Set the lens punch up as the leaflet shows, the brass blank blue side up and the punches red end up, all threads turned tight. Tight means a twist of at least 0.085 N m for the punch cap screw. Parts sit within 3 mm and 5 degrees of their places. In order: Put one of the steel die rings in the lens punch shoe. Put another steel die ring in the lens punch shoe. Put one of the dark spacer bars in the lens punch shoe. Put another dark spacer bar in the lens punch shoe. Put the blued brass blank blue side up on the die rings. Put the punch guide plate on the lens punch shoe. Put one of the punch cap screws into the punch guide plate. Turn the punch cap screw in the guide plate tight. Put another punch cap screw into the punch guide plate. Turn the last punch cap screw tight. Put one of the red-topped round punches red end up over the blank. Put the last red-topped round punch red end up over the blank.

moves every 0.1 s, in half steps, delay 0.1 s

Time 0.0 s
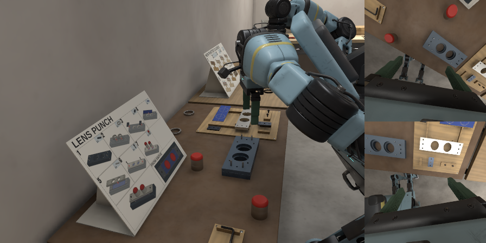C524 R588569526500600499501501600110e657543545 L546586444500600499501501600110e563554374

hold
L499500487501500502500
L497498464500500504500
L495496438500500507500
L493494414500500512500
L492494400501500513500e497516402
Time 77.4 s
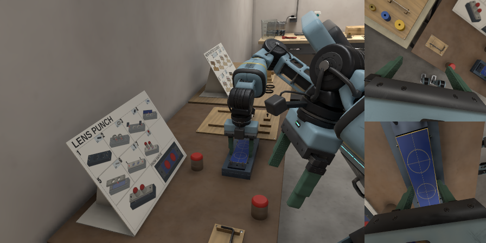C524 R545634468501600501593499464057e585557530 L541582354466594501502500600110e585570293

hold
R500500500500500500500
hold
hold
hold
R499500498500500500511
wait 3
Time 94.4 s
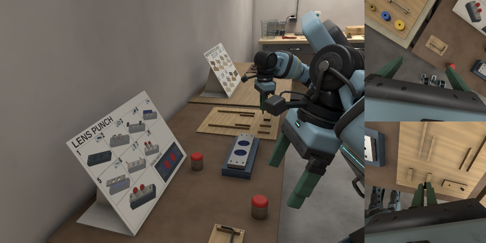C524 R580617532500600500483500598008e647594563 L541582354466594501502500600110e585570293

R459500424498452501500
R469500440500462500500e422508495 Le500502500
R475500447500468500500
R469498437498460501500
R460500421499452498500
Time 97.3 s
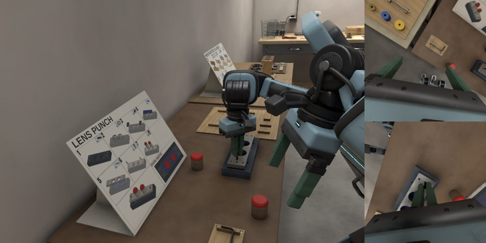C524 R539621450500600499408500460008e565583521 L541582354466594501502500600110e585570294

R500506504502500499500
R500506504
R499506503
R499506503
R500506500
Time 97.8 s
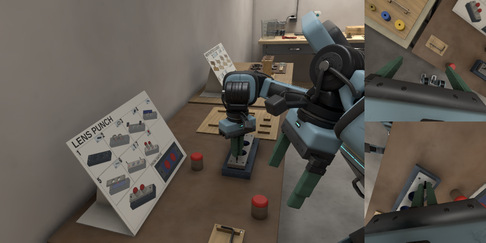C524 R539623451501600500408501460008e565584522 L541582354466594501502500600110e585570294

R500508500
R500510500
R500510500
R500510500
R500510500
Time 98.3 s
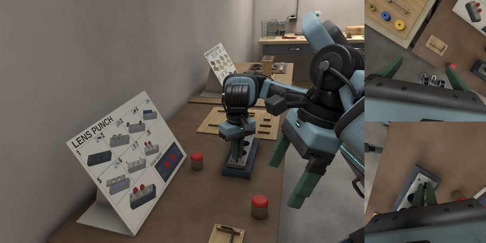C524 R539625451501600500408501460008e565585522 L541582354466594501502500600110e585570294

R500510500
R500510500
R500512500
R500512500
R500508500
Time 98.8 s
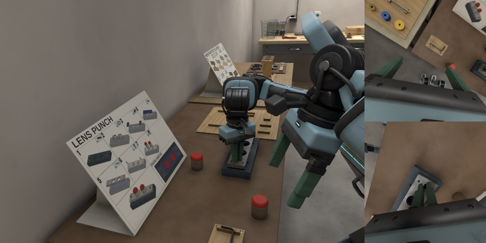C524 R539628451501600500408501460008e565587522 L541582354466594501502500600110e585570294

R500500500
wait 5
R501500502500542500500
R501500502500586500500
R501500502502600499500e504482500
R501500502499602498500
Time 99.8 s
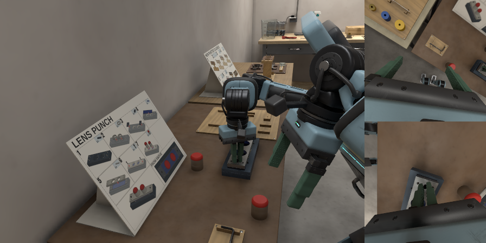C524 R539628451501600499400501491008e565587522 L541582354466594501502500600110e585570294

R501500502499602498500
R501500502502602499500e504482500
R503500501502602499500
R502500499499600498500
R502500499499600498500e507484503
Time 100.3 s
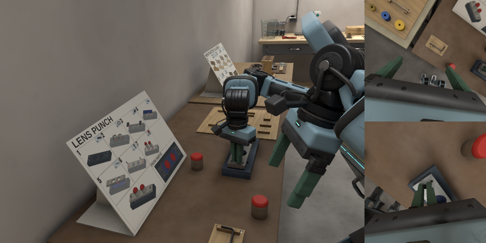C524 R539628451501600499436502577008e566582523 L541582354466594501502500600110e585570294

R502500499499602498500
R502500499500602500500
R500500500500602500500e505486501
R500498500499602498500
R500498500499602498500e505482497
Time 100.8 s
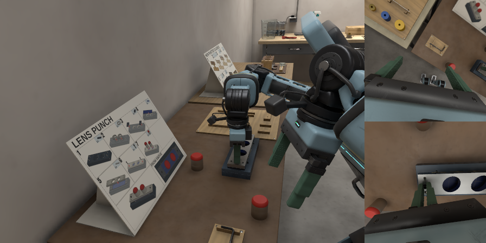C524 R539628450500600498527502596008e568578523 L541582354466594501502500600110e585570294

R500498500500600500500
R500498500500594500500e506482499
R500498500500558500500
R500498500500520500500
hold
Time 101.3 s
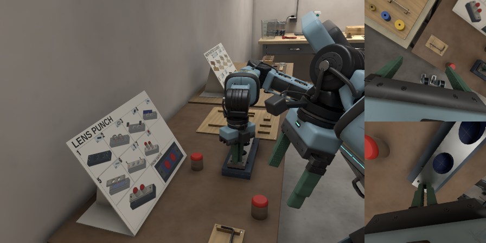C524 R539628450500600498589501545008e569574523 L541582354466594501502500600110e585570294

hold
R500496500500450500510
R498492501502402499507e496510500
R498492501503386501500e493512497
R500498500501384502500e494518501
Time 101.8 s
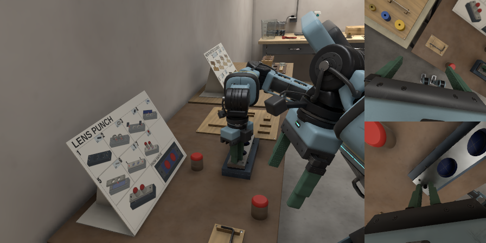C524 R538628451501600498569501573018e568575523 L541582354466594501502500600110e585570294

R500502500500384500500
R500502500500384500500e496514500
R500502500500384500500
R502498499500384500500
R500500500501386502500
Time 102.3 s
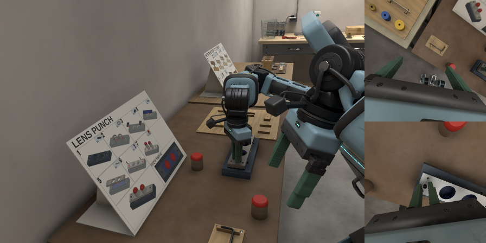C524 R538627451501600499466502594015e567580523 L541582354466594501502500600110e585570294

R500502500501384502500e495516499
R500502500500384500500
R499500498500384500500e495510496
R500500500500384500500
R500498500501386502500
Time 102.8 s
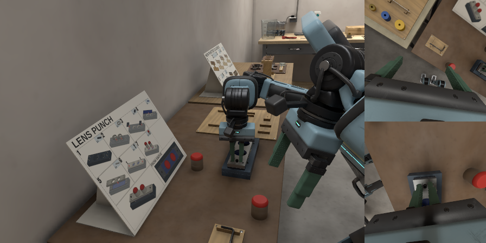C524 R538628451501600499401501512015e565585523 L541582354466594501502500600110e585570294

R500500500501384502500
R502500499500384500500e496512498
R502502499500384500500
R500500500500384500500
R500500500500384500500e497512499
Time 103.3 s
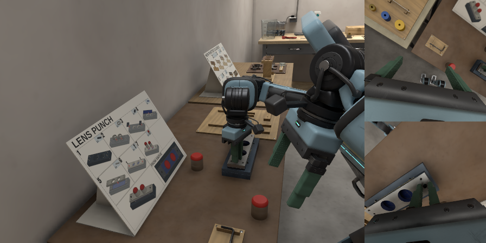C524 R538627451501600499444499417015e564589522 L541582354466594501502500600110e585570294

R499500498500386500500
R500500500501384502500
R500500500498384501500e498512501
R500502500500384500500
R500502500500402500485e499506498
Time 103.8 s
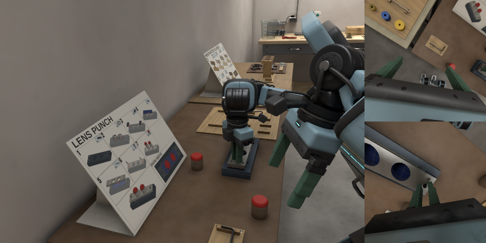C524 R538627450501600499548499412015e563593521 L541582354466594501502500600110e585571294

R500500500500482500500e508476505 Le502494496
R500500500500568500500e509464507
R501500502500608500500
R501500502500616500500e506488506
R503500501500618500500
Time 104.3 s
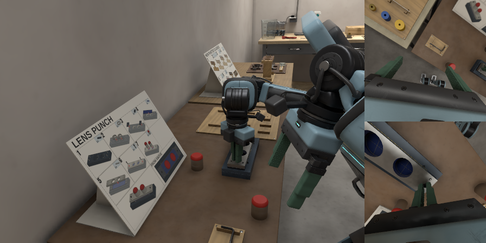C524 R538628451500600499543499410008e564589522 L541582354466594501502500600110e585570294

R502500499499616498500e504480500
R502500499499616498500
R502500499499616498500
R502500499499614498500e505482501
R502500499499614498500
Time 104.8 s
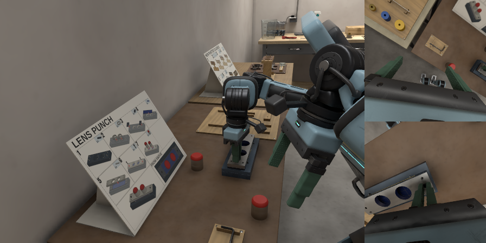C524 R538628451500600499438499421008e565585523 L541582354466594501502500600110e585570294

R501500497500616500500
R501500497500616500500e503484498
R499500498499616498500
R499500498499616498500e505484501
R499500498500610500500
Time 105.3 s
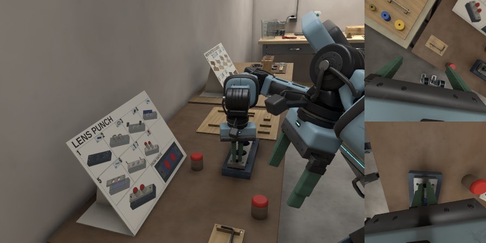C524 R539628451501600499402501519008e567581523 L541582354466594501502500600110e585570294

R499500498500608500500
R497500499498608501500
R497500499498612501500
R497500499500616500500e505482497
R496500500500616500500
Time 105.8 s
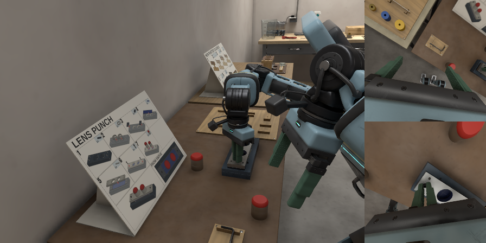C524 R539628451501600499468501595008e568578523 L541582354466594501502500600110e585570294

R496498500500614500500e509476499
R497498502500616500500
R497498502500616500500
R497498502501612502500e511474498
R497498502501576502500
